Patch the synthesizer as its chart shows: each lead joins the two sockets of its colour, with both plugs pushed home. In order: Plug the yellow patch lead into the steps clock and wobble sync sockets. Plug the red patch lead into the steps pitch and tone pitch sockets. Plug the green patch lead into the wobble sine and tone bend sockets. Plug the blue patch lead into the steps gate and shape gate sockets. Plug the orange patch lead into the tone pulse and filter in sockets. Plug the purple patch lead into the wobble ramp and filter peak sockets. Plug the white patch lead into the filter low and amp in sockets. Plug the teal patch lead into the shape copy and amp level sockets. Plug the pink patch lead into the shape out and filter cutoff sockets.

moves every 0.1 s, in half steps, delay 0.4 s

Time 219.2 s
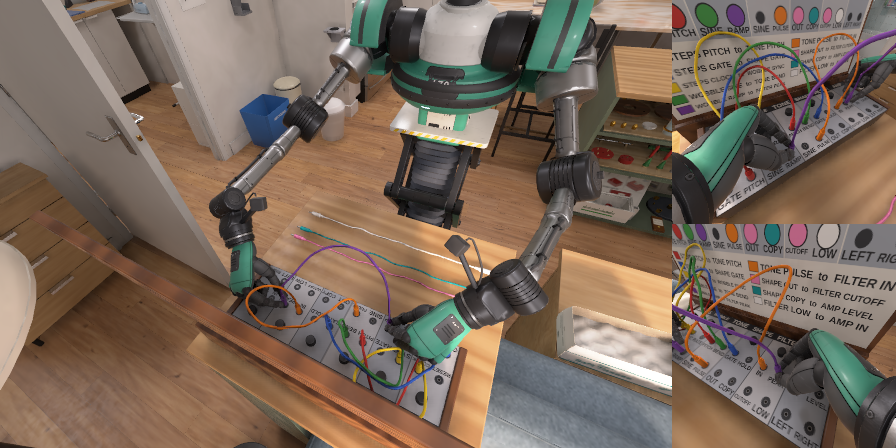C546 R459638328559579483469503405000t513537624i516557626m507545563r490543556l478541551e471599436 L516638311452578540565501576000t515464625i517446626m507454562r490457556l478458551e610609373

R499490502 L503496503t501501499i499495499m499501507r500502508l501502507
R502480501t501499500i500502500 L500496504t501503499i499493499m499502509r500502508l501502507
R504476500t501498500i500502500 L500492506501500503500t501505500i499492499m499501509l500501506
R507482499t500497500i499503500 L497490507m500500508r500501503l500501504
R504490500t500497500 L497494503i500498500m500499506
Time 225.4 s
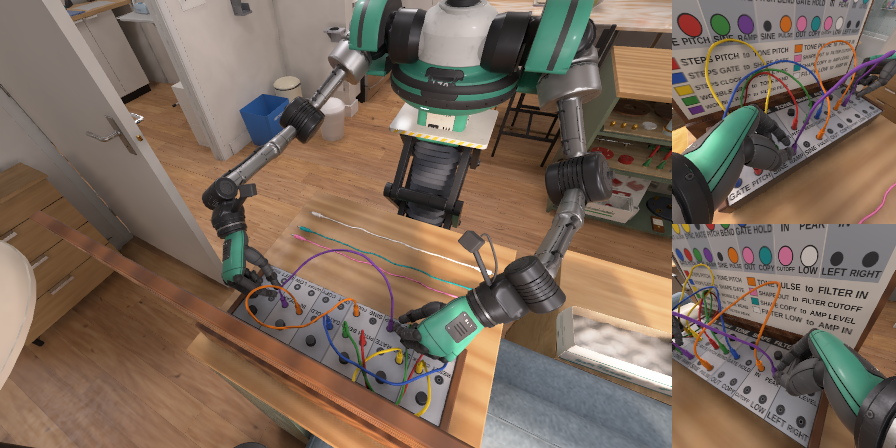C546 R456630333562576479469499405003t515534624i516559625m506544571r490540562l478540556e465604446 L522631311452578541565500576002t515466624i516441625m506457572r490459562l479461557e618609373

R530492584513502525500m500500501r500500502l500500502 L547498539484496472500
R519494570514502529500r500500502l501500501 L547498528484496472500
R509496556515504532500 L548498526484496472500
R504498547515504532500 L544500525484496472500
R503500545515504532500 L539500525483496473500
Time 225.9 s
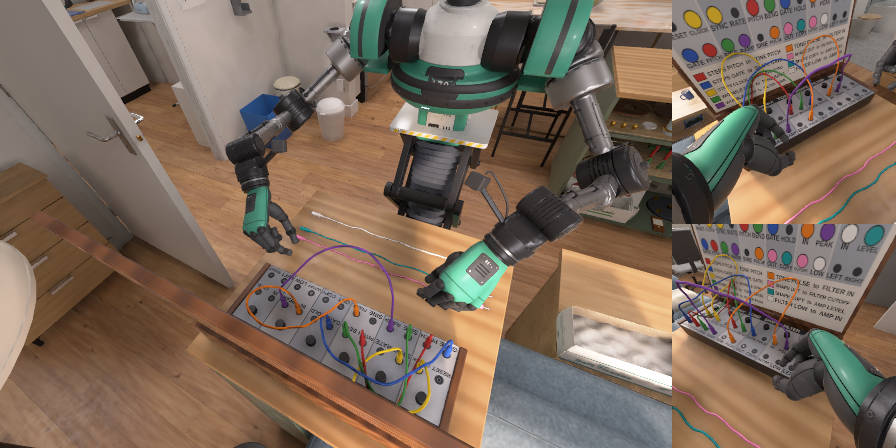C546 R465625355551584482467499406008t515531624i515562625m506544573r490540564l478539559e458607468 L533624325464589529561499579007t515469624i515438625m507457574r490459565l478461560e633608375

R506502544515504532500 L537504526483496473500
R508506542515502532500 L534512527484496472500
R512512540515502532500 L531518526484496472500
R511518537515504532500 L531522526482494471500
R513524538515504532500 L531526526482494471500
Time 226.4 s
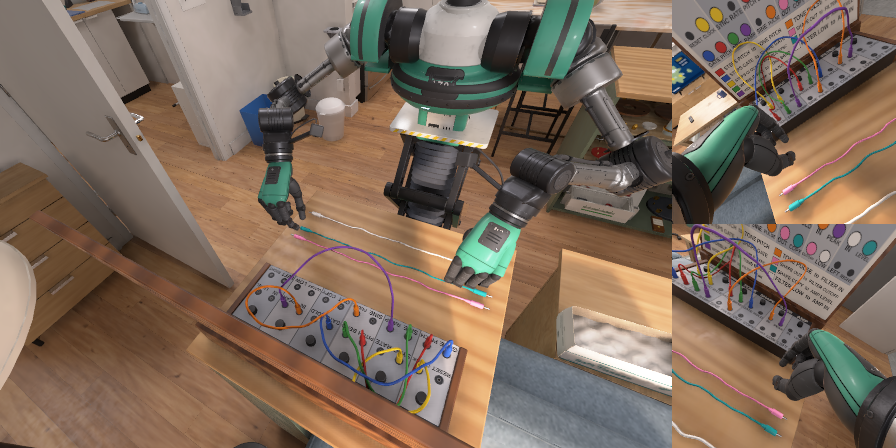C546 R467624371523597492462501407008t515530624i515563625m506544574r490540566l479539560e453602478 L546624331487598512557497582007t515469624i515438625m507457574r490459566l478461560e642604375

R512528540515504532500 L532528528484496472500
R513530542515504532500 L533532529483496473500
R512534544514504534500 L535536530483494473500
R514540545514504534500 L537540530484494472500
R512544544513504531500 L536544528483496473500
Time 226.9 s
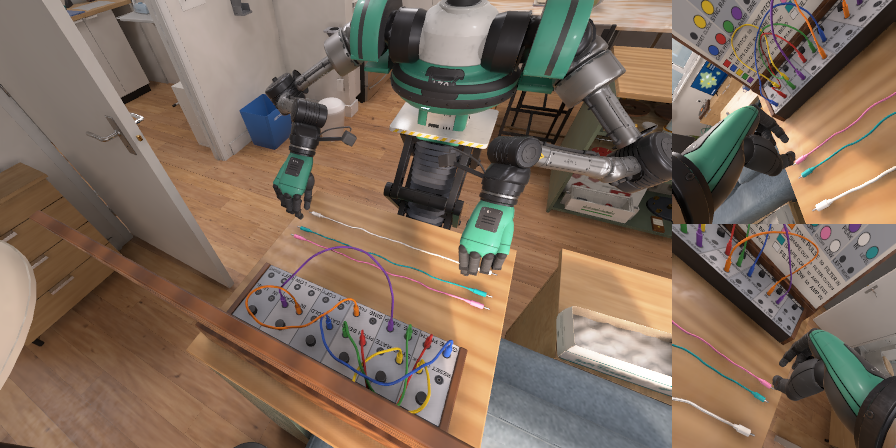C546 R469629383490599507458502409008t515530624i515563625m506544574r490540566l479539560e452601479 L557630338515599494551497586007t515469624i515438625m507457574r490459566l478461560e644603376

R509540536512504524500 L529540523486496477500
R508530527509502519500 L521530517490496483500
R505516515 L511516509
L503504503499500497500
L500500500
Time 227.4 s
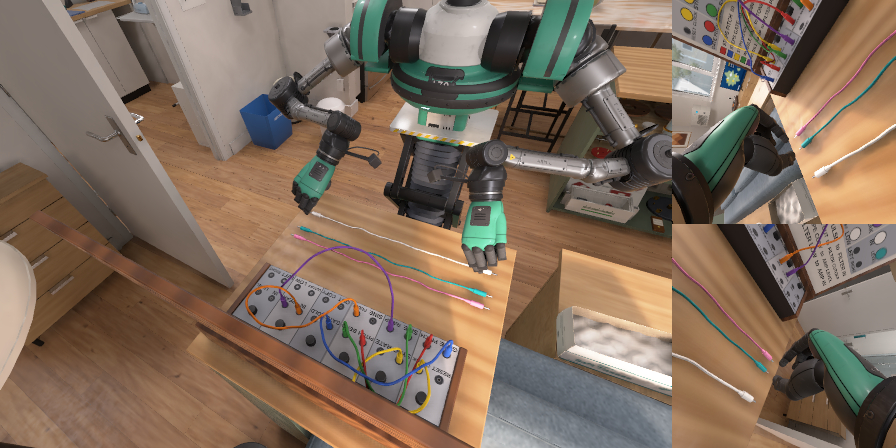C546 R471638394464591519454500411008t515530624i515563625m506544574r490540566l479539560e454604479 L567639345537591481547500588007t515469624i515438625m507457574r490459566l478461560e646605378

L500500500
hold
R500500500
R500502500
hold
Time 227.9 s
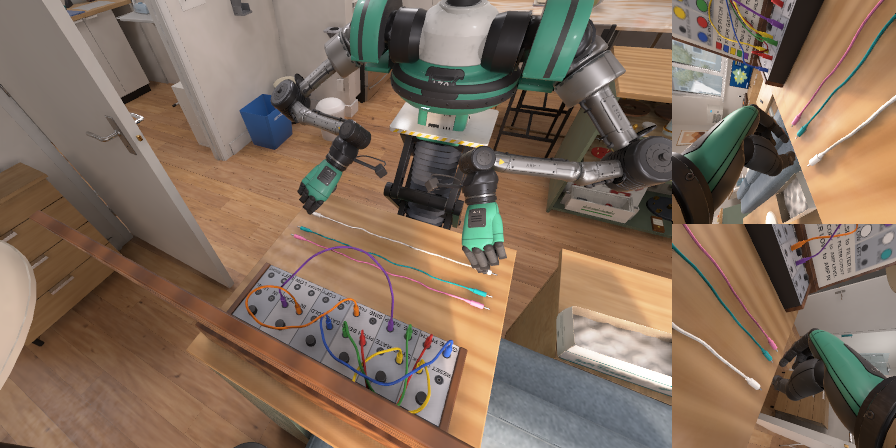C546 R471642398456587523453500412008t515530624i515563625m506544574r490540566l479539560e455606479 L570643347544587477546500589007t515469624i515438625m507457574r490459566l478461560e645607379

hold
R500500500
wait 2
R500504504503502508500 L502504505496500494500
R505508509504502517500 L504508510490500487500
R508510512505500524500 L505512515484500481500
R509516515507500529500 L506518518481500477500
R510526517509502532500e515516474 L507526520479498476500
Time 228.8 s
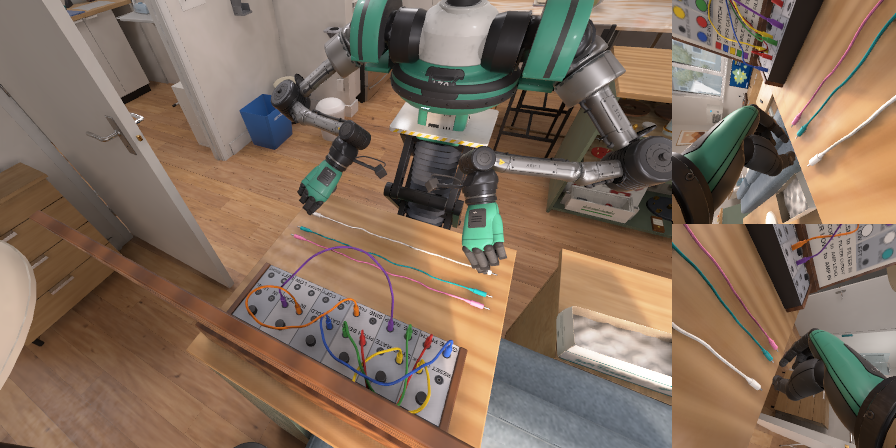C546 R471643398456587523453500412008t515530624i515563625m506544574r490540566l479539560e455606479 L570643347545586477546500589007t515469624i515438625m507457574r490459566l478461560e645607379

R511532515509502530500 L507532520479498476500
R508538512505502524500 L505540515484500481500e478514502
R505544509503500514500 L504544510490500487500
R502538505501500507500 L502536505
R501526503501500503500 L501526503
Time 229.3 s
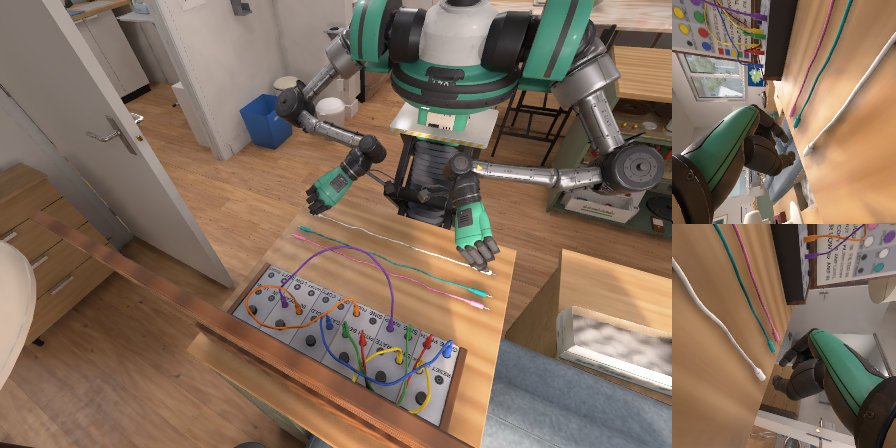C546 R473648403435569530453494412008t515530624i515563625m506544574r490540566l479539560e459611473 L573648352562569463546506589007t515469624i515438625m507457574r490459566l478461560e638612380

R502512501 L500512500
R500506500t502500501
Lt503501501
Rt504499501 Lt504501501
Rt504501501i500497500 L503504499t503499501i500502500
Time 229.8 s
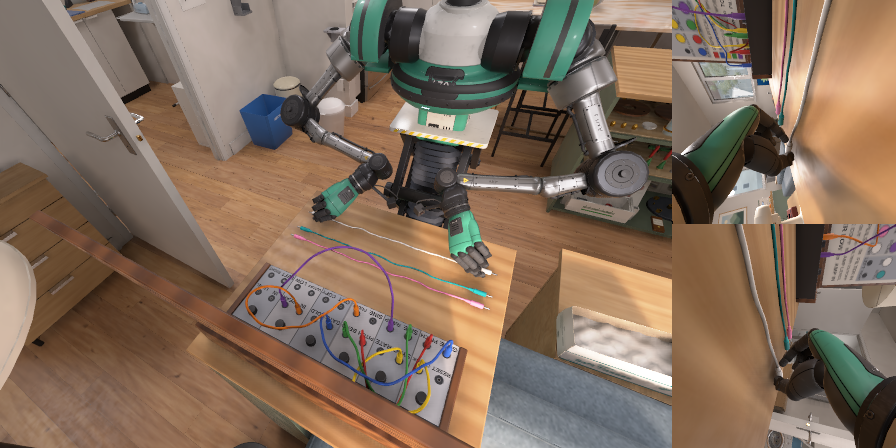C546 R473656404430564532453492412007t513531624i515563625m506544574r490540566l479539560e462614472 L573656353566564460546508588006t513468624i515438625m507457574r490459566l478461560e636614381

R497504501t504505500i501495500 Lt503496500i500504500
Rt503505500 Lt503496500
Rt503506500i501494500 Lt503495500i501505500
Rt503505500i501493500 Lt503495500i501506500
Rt503505500i501492499 Lt503495500i501506500
Rt503503499i501495498 Lt502497500i501507499
Rt503507498i502491497m500499499r500500499l500500499 Lt503496499i501506498l500500499
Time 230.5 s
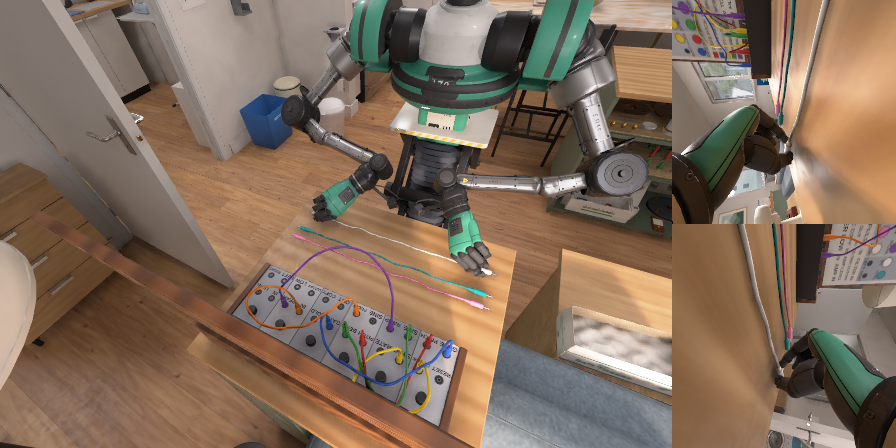C546 R474656404430564532453492412003t512534624i515560626m506544574r490540566l479539560e462614472 L574656353566564460546508588003t512466624i515440626m507457574r490459566l478461560e636614381

Rt503512496i502486495m500500497r500500497l500500497 Lt503491497i502511496m500500497r500500498l501500498
Rt504513496i503484495l501500497 Lt504487495i503515494r500500497l501500497
Rt503513496i503484494m500500497r500500497 Lt503488496m500500497
Rm500500497r500500497l501501497 Lt503488496m500500497r500500497l501500497
Rm500500497 Lm500500497r500500497
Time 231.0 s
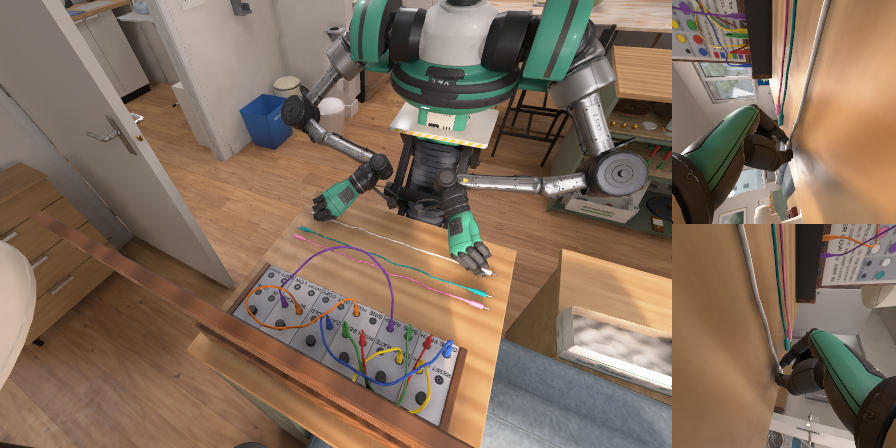C546 R474656404430564531453491412000t513537624i516558626m506544573r490540566l479539559e462614472 L573656353565564460546508588000t513464625i516442626m506457574r490459566l478461560e636614381

Rm500500497r500500497 Lm500500497l501500498
Rm500500497r500501497l500500498 Li502515495m500500497r500500497l500500498
hold
R499500502m500500497r500501497l500500498 L502502501m500500497r500499497l500500498
R499496502 L502496501
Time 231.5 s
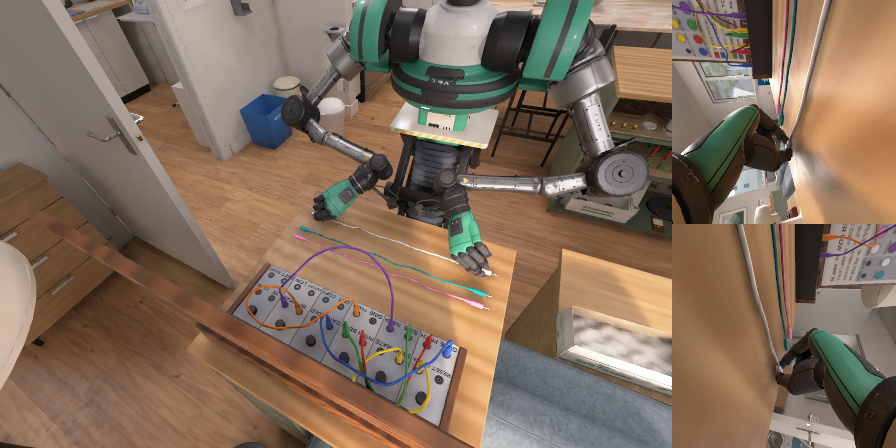C546 R473656403430564531453491412000t513538624i516558626m506544569r490540561l479540555e462614472 L574656352565564460546509588000t513462624i516442626m507457570r490460561l479461556e636614381

R499490502m500500497r500501498l500501498 L500490500m500500497r500499498l500499498
R500484500t502509497i501489496m500501498 L500484500t502490497i502512496m500499498r500499498
R503482499498500495500t502506498i501493498m500501499r499502499 L499482502502500505500t501494498i501508497m500499498
R503480499495500491500m500500501r499501501l500500501 L497480503504500510500t501494499i501507498m500499500r500499500l500499500
R505478498491502485500i501493498m500499502l500500502 L495478502507500516500m500500501r500499501l500499501
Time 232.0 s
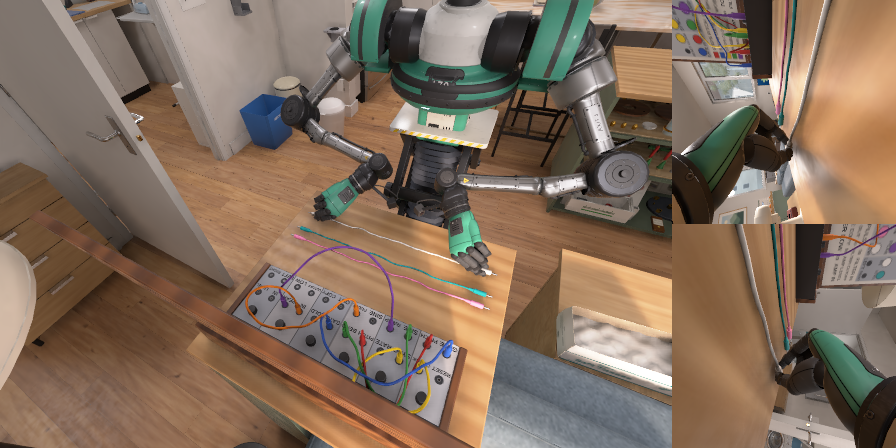C546 R473655404430564532453492412000t513537624i516557626m506544565r490541557l479540552e462614472 L574656353565564460546508588000t513463624i516443626m507456566r490459558l479461553e636614381

R503476497489502480500m500499502r500499502 L496476500509500521500m500500502r500500502
R502476496485500474500 L498474499511498526500
R497474497482502471500 L497472497514498529500
R490470494482502471500 L488470493515498532500
R480468490482502471500e472464536 L478468491515498532500e519482495
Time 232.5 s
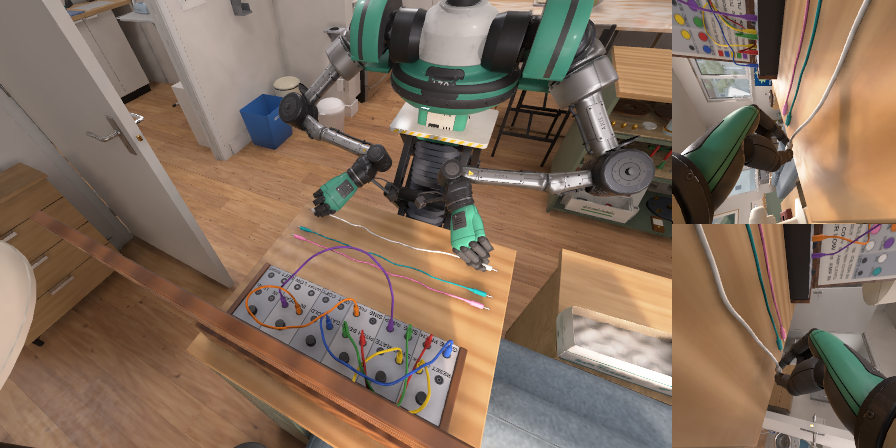C546 R474651403434570529452491413000t514536624i516557626m506544564r490542557l478541552e460612473 L573651353561570462546509588000t513464625i516443626m507455564r490458557l478459552e639612380

R473468487483502469500 L472466489513498531500
R469470487483500469500t501508498i502492498m500500501 L467466486512498533500
R467472486482500471500t500507498i501492498 L463468485514498534500
R466470484482502471500t501508497i502491497 L460470486515500532500
R464472483481502468500t501507498i501492497 L456472486513500531500
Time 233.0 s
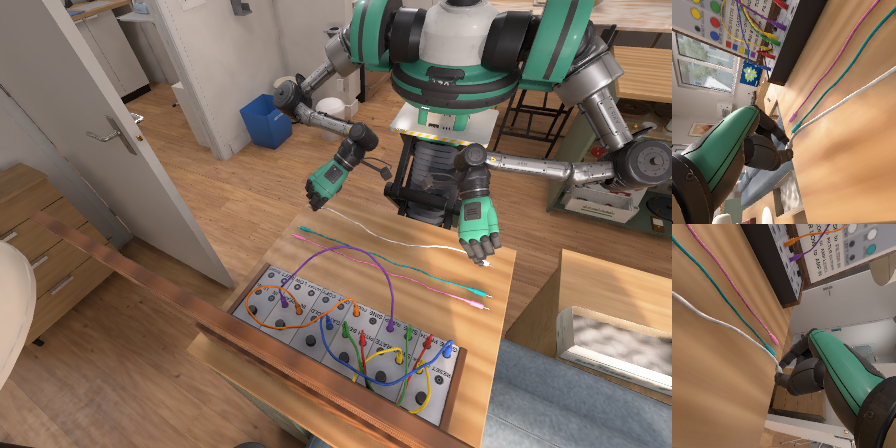C546 R472643401458589515448490415000t514536624i516557626m507544565r490542558l478541553e454604484 L568643352537589474542509590000t513464625i516443626m507455565r490458558l478459553e646608380

R460474481480502470500t501508498 L452472485512498533500t501492497m500500501l501501501
R460476481482502471500t502510497i501492497m500500499r500501500 L450472486514498534500t501493498
R461476480483502469500t502511497i501490497m500501498r500501499l501500499 L447474487515498532500
R462476478485502468500t502512496i501489496r500501498 L445476486516498530500r499500501
R462478478488502467500t502513496i502487496m500501498l500501498 L443478485518498529500e471508492
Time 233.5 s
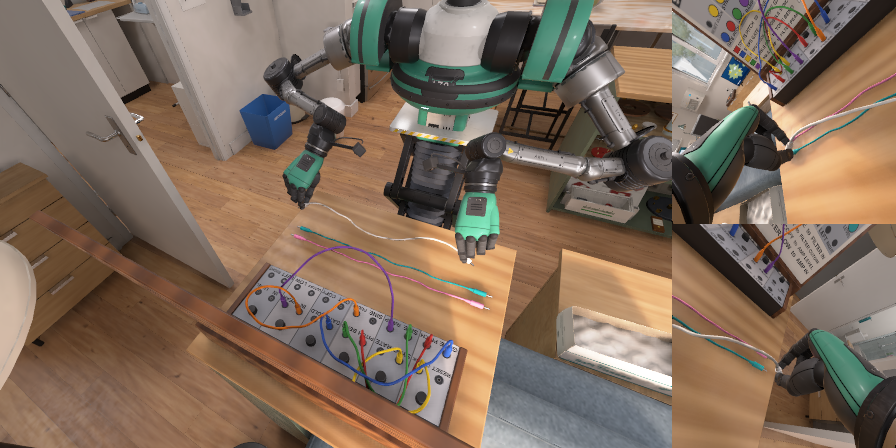C546 R465636396482598501445491417000t513536624i517556626m507544566r490542558l478541553e449593494 L557636349511598485538509592000t513464625i516443626m507455565r490458558l478459553e646607380

R462478476490502466500t502514495i502486495 L441478486523498529500
R465480475492504466500 L438478487523498527500t502492497i502508497
R468482474494506467500t502510497i501490497m500500499r500501499 L437480489524496525500t502490497i502509497m500500499r500499499l500499499
R472484473495506465500t502506498i501493498m500499500 L438484492525494523500t502489496i502510496m500500498r500499498l500499498
R479484472497506466500m500499501r500500501l501499501 L436484493525494523500t501488496i501511496m500500497
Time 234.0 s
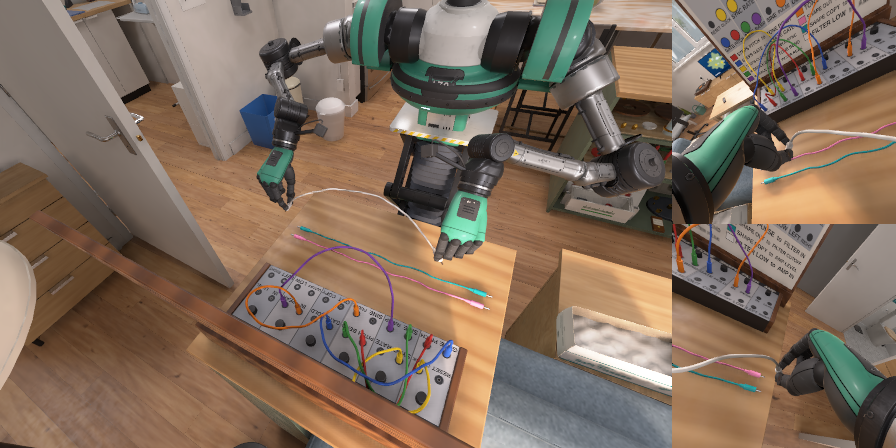C546 R456630390511598486442495419000t513537624i516556626m507545564r490543557l479541552e448583501 L542630346482598501534506594000t513464625i516443626m507455566r490458559l479460554e640610379

R486486471497506466500m500499502r500499502l501499502 L432484496525494523500t502490497i501510497r500499498
R491486468497506466500m500500502 L431486500525492523500t502489496i501512496
R496488468496508468500 L430488501525490523500t502488496i502513495l500499499
R506490466496510468500 L425488508525490523500t502487496i502514495r500500499
R517490464494512467500 L421490513523490523500i502513495
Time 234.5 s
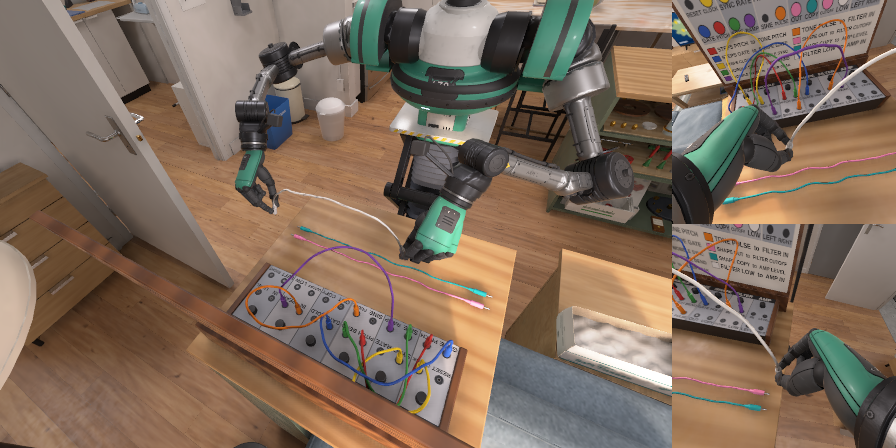C546 R448624382544587479438512422000t513536624i516557626m507544564r490543557l478541551e447587495 L521624344458587524530489595000t513463624i516443626m507455564r490457557l478459552e623614377

R529492460493512469500e504518474 L416492519521490524500
R538494460494510474500 L416492526519488523500
R539494468493508480500 L430494523514490519500e457504515
R533496477495506487500 L451496519508494512500e477494503
R518498488497504492500 L476498512e491494496
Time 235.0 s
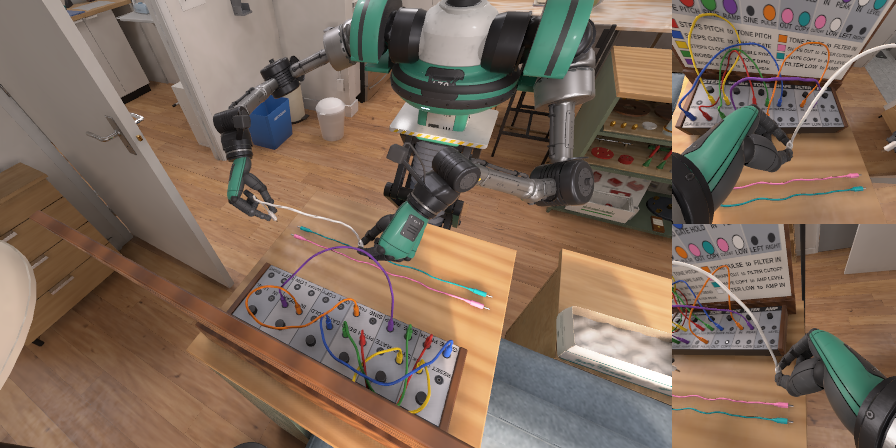C546 R450621373565571471438526426000t513536624i516557626m507545565r490542558l479541553e449593489 L502620346440571537526473593000t513463624i516444626m507455563r490457556l478458551e610617379

L494500504501498503500t503488496i502511496
Lt502492498i501507498
R500498500 Lt502493498i501506498m500500501r500500501l501501501
Lm500500502r500501502l501501502
hold
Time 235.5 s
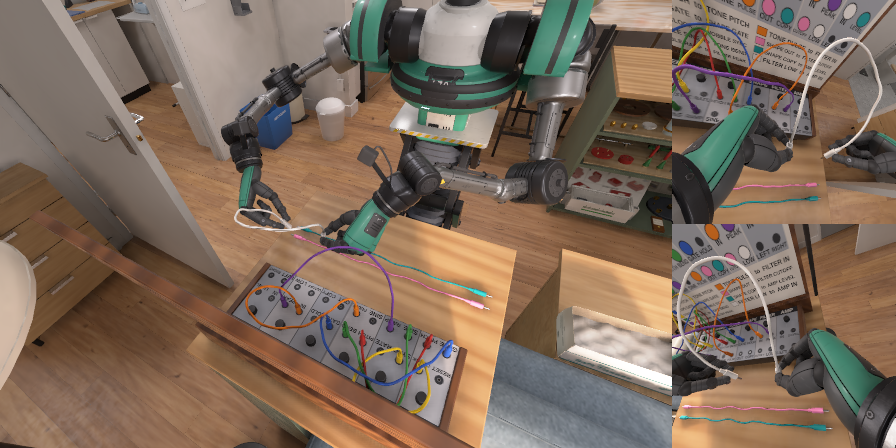C546 R459619365574557464439533428000t513536624i516557626m507545565r490542558l479541553e450597484 L485619351429558540525467591000t513463624i516444626m507455563r490457556l478458551e600617381

R500498489498496504500 L493498495496504498500r500501502e499488491
R498498473497492507500 L483498489490510498500e497472477
R494498452493486512500 L473498482486516497500e486464471
R492500436491480518500 L464498477483522495500m500501501
R491498427488478519500t501508498r500500501 L458500472478526495500t502492497i502509497r500500499
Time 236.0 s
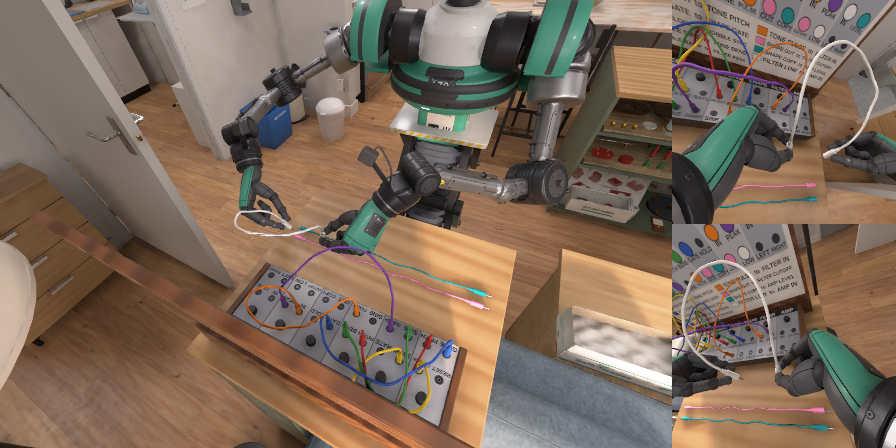C546 R459619365574557463439533428000t513536624i516557626m507545565r490542558l479541553e450597484 L485619351428557540524466591000t513463624i516443626m507455565r490458558l478459552e600617382

R489496426487480521500t501509498i502491497 L458504472476526496500t502490497i502510497m500500499r500499498l500500499
R486500429487480521500t501510497i502490496m500500499r500500499l500500499 L461510473476526495500t502489496i502511496m500499498
R484506433487478521500t501511497i502488496m500500498 L466514473476526495500t503488497i502513496r500499498
R480516438487478521500t502513496r500501498l500501498 L471520471478526495500t503487496i502514495m500499498l500499499
R474528442487480521500t502514495i502487495r500501498 L477528467478526495500
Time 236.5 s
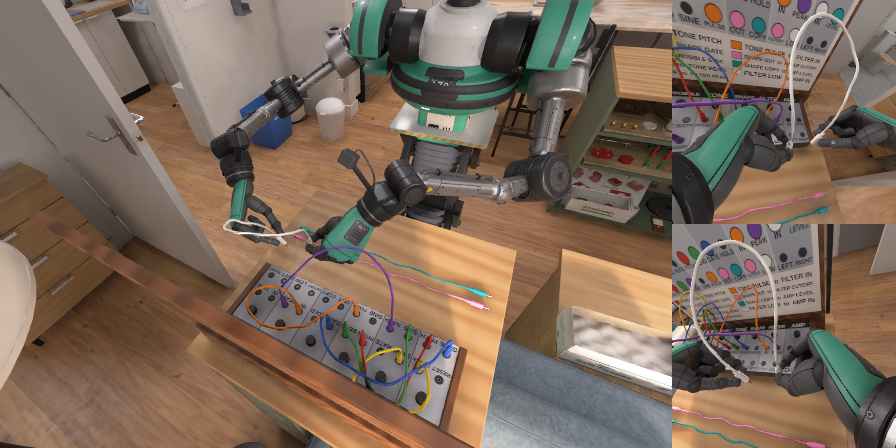C546 R457619352571563470447521418000t513536624i516557626m507545565r490542558l479541553e453600468 L478619346438565543539478589000t513463624i516443626m507456566r490458559l478459553e594608376

R481540457489486517500m500500499 L485538474482520497500
R491548481494494510500 L492550488487512499500
R497542497498498506500 L497546497494506500500
R499530502t503511497i502488496 L499534502
R499516502t503507498i501492497 L501518503
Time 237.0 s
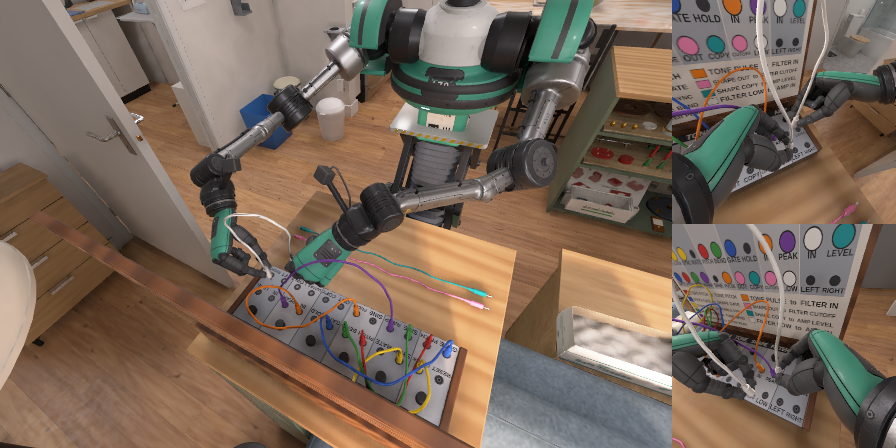C546 R451623334565573477463503407000t513537624i516556626m507545564r490543557l478542551e461596446 L469624338452577543560493580000t514463624i517444626m507455563r490457556l478458551e583599375

Rt502506498i500494498m500500501r500499501l500499501 L502508501t502491497i500510496
R500502500t502507498m500500502r500499502l501499502 Lt502494499i500507498m500501501
R500500500 Lt502494498m500501502r500500501l501501501
Rm500500502 Lr500501502l501501502
Lt502492498m500500502
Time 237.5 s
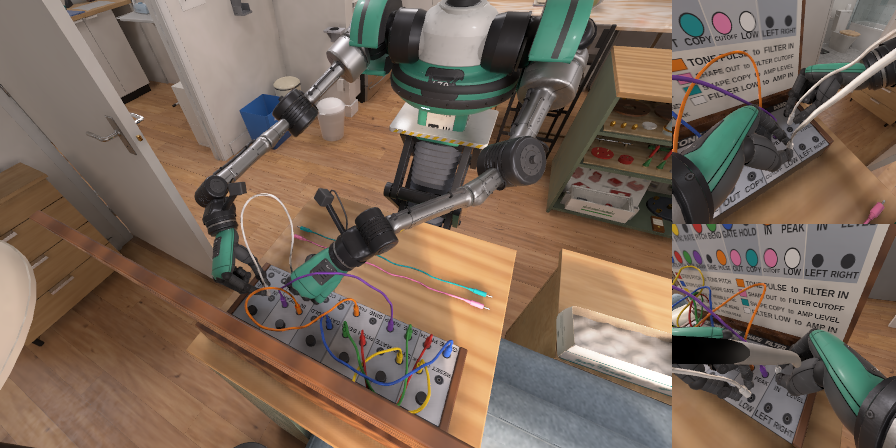C546 R450633332562575477466498406000t513536624i517556626m507545563r490543556l478542551e464597442 L468635336455579541565497576000t514463624i517444626m507455563r490457556l478458551e580600377

hold
R500498500
hold
hold
hold
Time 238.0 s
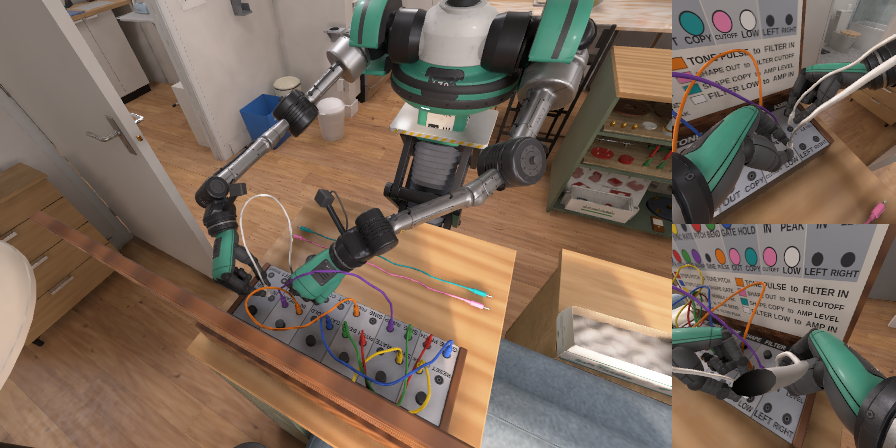C546 R450633331562575477466498406000t513536624i516556626m507545566r490542558l479541553e464598441 L468635336455579541565497576000t514464625i516444626m507456565r490458558l479459553e580600377

hold
R504502502507500505500 L502502501499500502500
R504504502514500508500 L503506499497500503500
R502506501510500506500 L503506499
R502508501 L500506500
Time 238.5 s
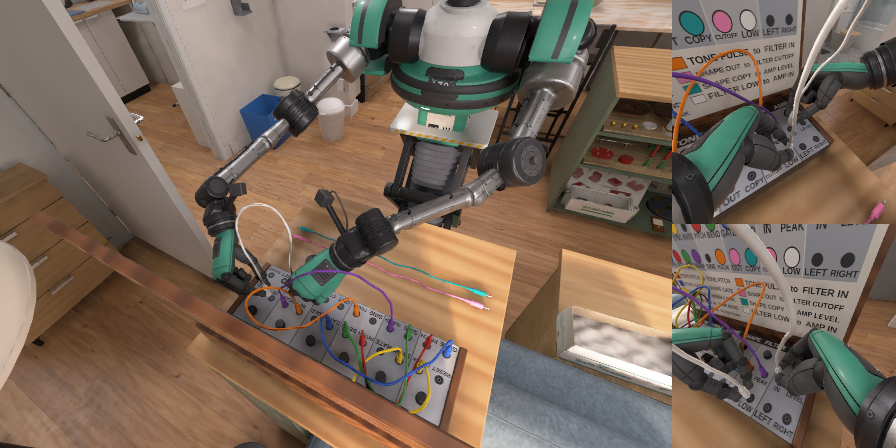C546 R450633331562575477466498406000t513536624i516556626m507545566r490542558l479541553e464597441 L468635336455579541565497576000t514464625i516443626m507455566r490458558l479459553e580600377

R502508501 L500508500
R500506500 L499506502
R500504500 L500506500
L500506500
Li501508497
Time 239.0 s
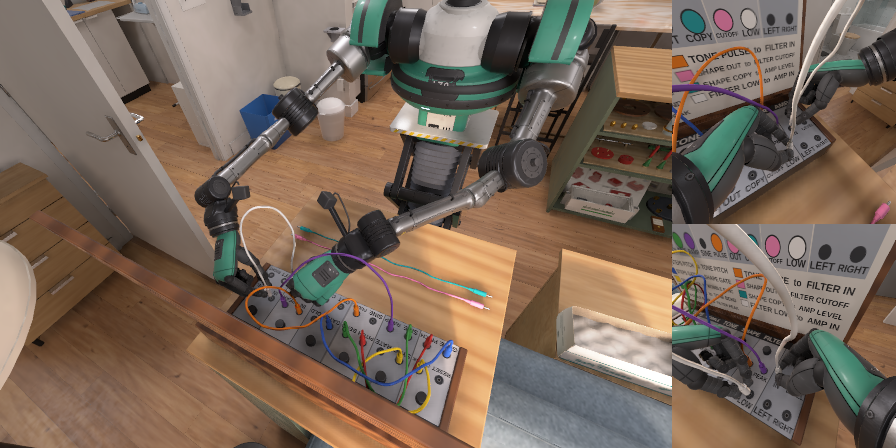C546 R451635332559579482466503406000t513536624i516556626m507545566r490542558l479541553e464596440 L469637336454579540565499576000t514464625i516443626m507455566r490458558l479459553e580601378

R500502500 Lt501490497i502510497
Lt501489497i502511497m500500499r500499499l500500499
Lt501488496i502512496m500500498
Lt502486496i502514495r500499498l500499498
R500504500 Lt502485495i502515494m500500498
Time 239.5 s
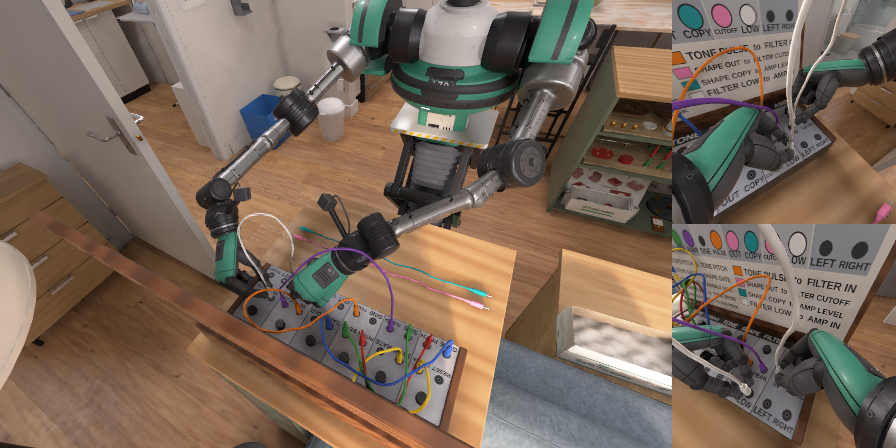C546 R451635332559579482466503406000t513536624i516556626m507545566r490542558l479541553e465596440 L469637336454579540565499576000t515464625i516444626m507455566r490458558l479459553e580601378

R500506500
R500508500t502508498i501493498r500500501l500500501
Rt501509497i501492497
R500506500502500501500t501511497i501490497m500500499r499500499l500500499
Rt501512496i502489496m500500498r499501498l500501498
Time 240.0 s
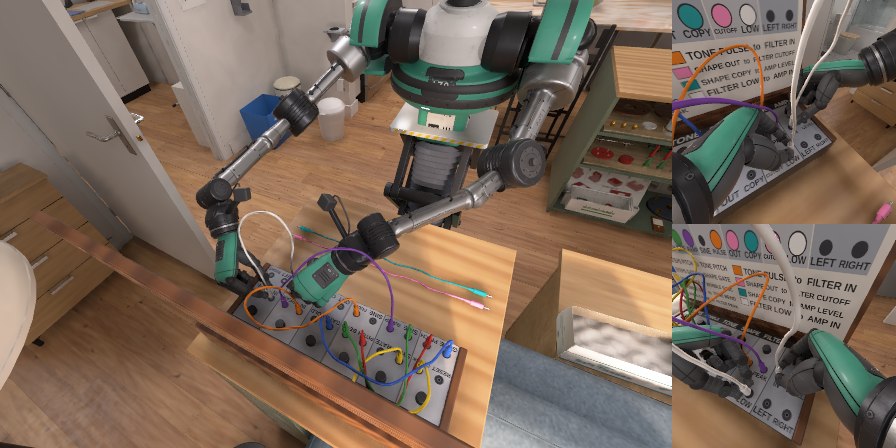C546 R451635332559579482466503406000t513536624i516556626m507545566r490542558l479541553e465596440 L469637336454579540565499576000t515464625i516445626m507455564r490457557l478458551e580601378

Rt501513496i502488496
Rt501514495i502487495m500500498r500501498
R502504501
R502500501t501513496
R500496500
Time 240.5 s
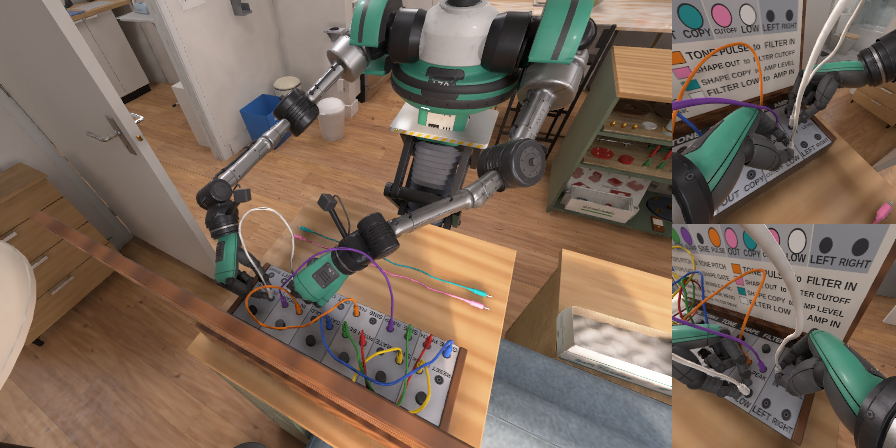C546 R450636332558579482466503406000t514537624i516556626m507545565r490542558l478541552e465596440 L469637336454579540565499576000t515464625i516445626m507455563r490457556l478458551e580601378

R501496498
Rt502510497i502491497
Rt502507498i501494498
Rm500500501r500499501l501499501
Rm500500502r500499502
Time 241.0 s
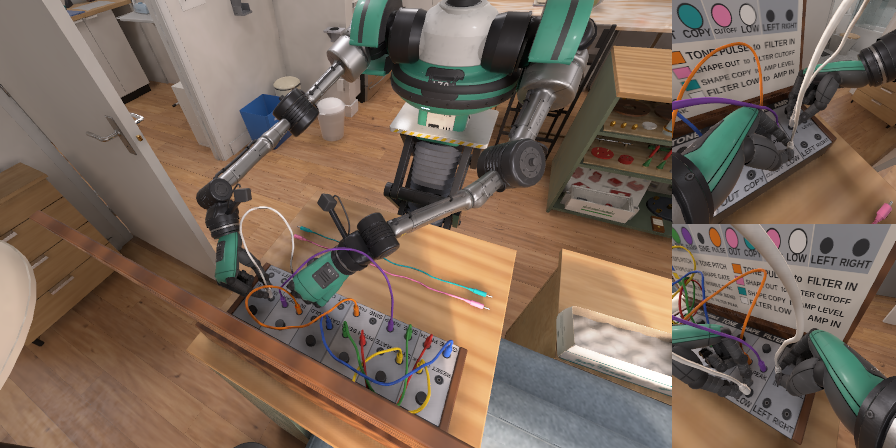C546 R451636332558579482466504406000t513537624i516556626m507545563r490543556l478542551e465596440 L469637336454579540565499576000t515464625i516445626m507455563r490457556l478458551e580601378

Rt501507498l501499502
hold
hold
Ri501493498m500499501r500500501
hold
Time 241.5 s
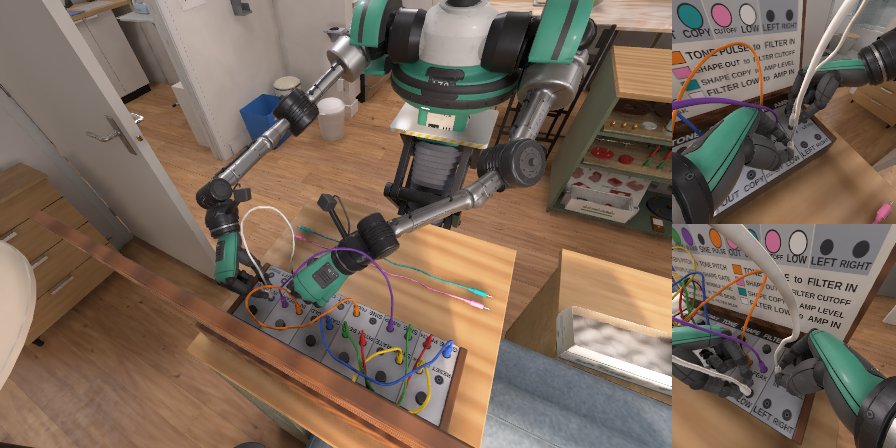C546 R451635332558579482466504406000t513537624i516557626m507545564r490542558l479541552e465596440 L469637336454579540565499576000t515464625i516445626m507455563r490457556l478458551e580601378

hold
L500506500
L500510500
L502512501
L502514501
L500514500
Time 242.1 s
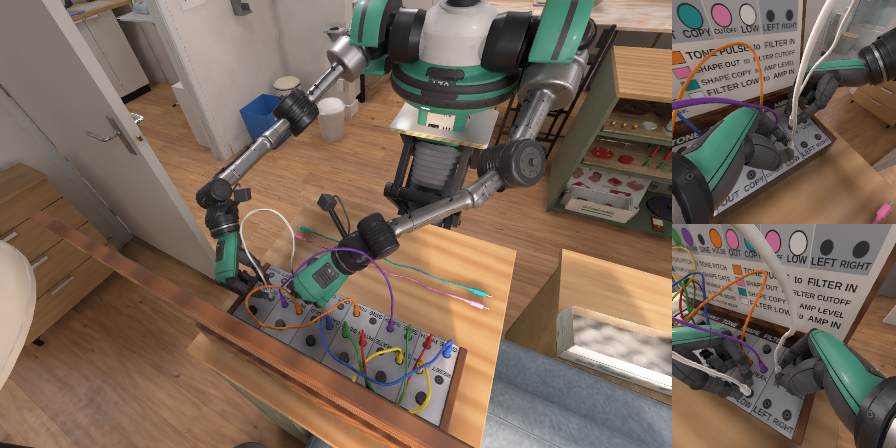C546 R451635332558579482466504406000t513537624i516557626m507544566r490542559l479541553e465596440 L468637336454579540565499576000t515464625i516445626m507455563r490457556l478458551e580601378

L499510502
hold
hold
L500510500
hold
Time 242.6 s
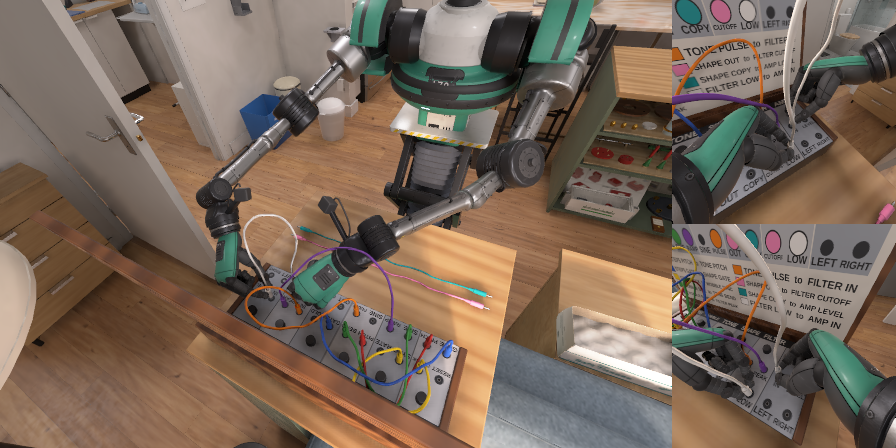C546 R451635332558579482466504406000t513537624i516557626m507544566r490542559l479541553e465596440 L469639336454579540565500576000t515464625i516445626m507455563r490457556l478458551e580601378

hold
hold
L502504501502500501500
L504498500502500505500t501488496i502511496m499500501r500500501l500501501
L502490501502500505500t500495498i500503498m500502504r499500503l500500503
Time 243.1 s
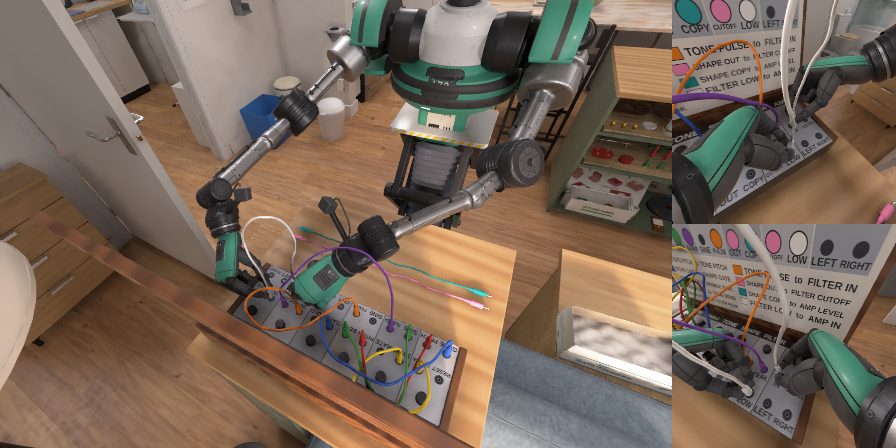C546 R451635332558579482466504406000t513537624i516557626m507544566r490542559l479541553e465596440 L469639336454579540565500576000t515464625i516445626m507455563r490457556l478458551e580601378

L499484502t500502499i499496499m500501507r500502504l501502507
R500500500 L496478505t500504500i499495500r500503508l501502507
L496480505t501505500i499494500
Lm499500502
Lt501501500i500499500m499500502r500500502l500500501
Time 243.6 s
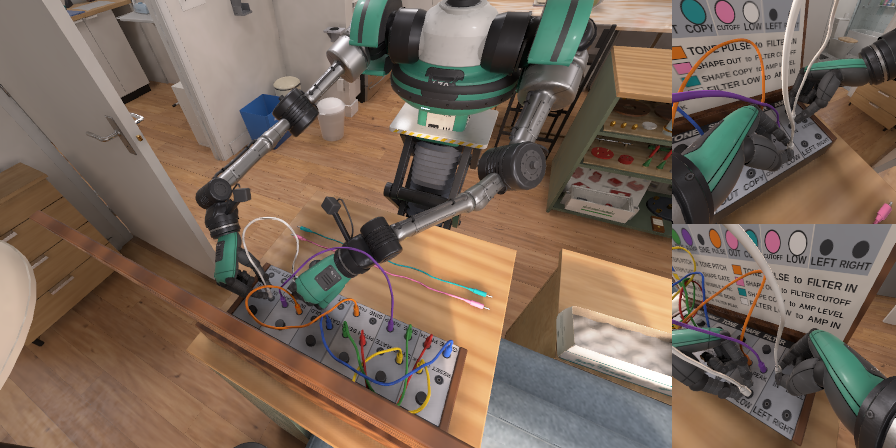C546 R451635332558579482466504406000t513537624i516557626m507544566r490542559l479541553e465596440 L469637336452577541565500576000t514464624i516443625m507457567r490458559l478459554e581603378

L500500500m500500502
Lm500500502
Lm500500502
Lm500500502
hold
